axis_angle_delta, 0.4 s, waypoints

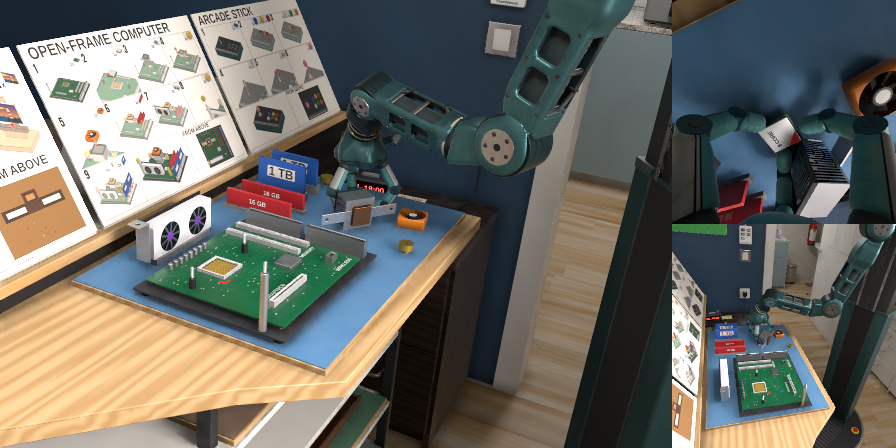R 332 -323 19, -5 2 -100, -19 98 3, 42, tips 0 -31 137, 24 14 136, -26 15 137. Base. Camera 478 946 563, -8 -91 -41, -100 5 7

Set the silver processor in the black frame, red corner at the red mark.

position: 0.0 0.0 0.0; rotation: -0.51 -0.04 0.86 0.1; gripper: 2.2; thumb: 0.0 0.3 -0.2; index: -0.6 -0.3 -0.3; middle: 0.6 -0.4 -0.3
